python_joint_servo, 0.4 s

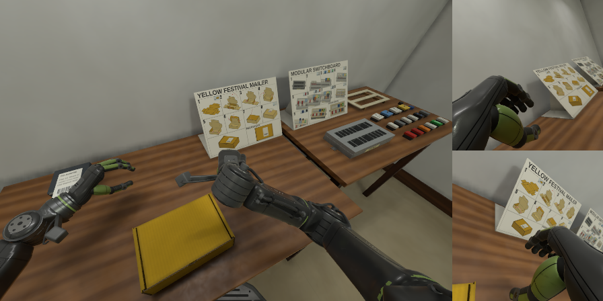R joints 44 9 -60 125 -3 -114 61, 427 3 161, 26 1 -97, 97 -2 26, 70, tips 15 4 124, 21 89 125, 4 89 126, -13 90 122, -27 88 109. L joints -30 48 23 116 133 -28 -62, 415 307 161, 56 -60 -58, -65 12 -75, 30, tips 15 -24 125, 21 -69 126, 4 -69 126, -13 -70 121, -27 -72 109. Torso joints 395. Base. Head 0 45. Camera 102 2 587, 71 0 -71, 0 -100 0
right.servo_j([0.763, 0.156, -1.049, 2.187, -0.052, -1.983, 1.056])
right.gripper.move(0.070)
right.move_thumb(0.015, 0.004, 0.124)
right.move_index(0.021, 0.089, 0.125)
right.move_middle(0.004, 0.089, 0.126)
right.move_ring(-0.013, 0.090, 0.122)
right.move_little(-0.027, 0.088, 0.109)
left.servo_j([-0.522, 0.831, 0.393, 2.030, 2.329, -0.489, -1.083])
left.gripper.move(0.030)
left.move_thumb(0.015, -0.024, 0.125)
left.move_index(0.021, -0.069, 0.126)
left.move_middle(0.004, -0.069, 0.126)
left.move_ring(-0.013, -0.070, 0.121)
left.move_little(-0.027, -0.072, 0.109)
torso.move(0.395)
base.move(0.000, 0.000, 0.000)
head.move(-0.001, 0.785)

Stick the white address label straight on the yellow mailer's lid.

right.servo_j([0.766, 0.154, -1.047, 2.188, -0.052, -1.988, 1.055])
right.move_thumb(0.015, 0.005, 0.124)
right.move_middle(0.004, 0.089, 0.125)
right.move_little(-0.028, 0.091, 0.108)
left.servo_j([-0.779, 0.570, 0.619, 2.173, 2.198, -0.323, -1.182])
left.gripper.move(0.028)
left.move_thumb(0.015, -0.025, 0.124)
left.move_index(0.021, -0.068, 0.125)
left.move_middle(0.004, -0.068, 0.125)
left.move_ring(-0.013, -0.069, 0.121)
left.move_little(-0.027, -0.071, 0.109)
torso.move(0.394)
